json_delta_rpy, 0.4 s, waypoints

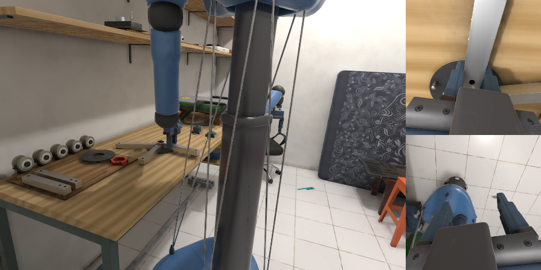R 199 -523 127, 0 0 -100, -57 -82 0, 76. L 430 17 32, 0 0 -100, -46 89 0, 30. Base. Camera -716 576 483, 80 -53 -29, -54 -84 5

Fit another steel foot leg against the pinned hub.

{"right": {"position": {"x": -0.1, "y": 0.1, "z": 0.1}}, "left": {"position": {"x": 0.1, "y": -0.1, "z": -9.0}, "rotation": {"roll": -0.1, "pitch": 0.3, "yaw": 0.0}, "grip": 0.00}, "base": {"forward": 0.0, "left": 0.1, "turn_left": 0.0}}
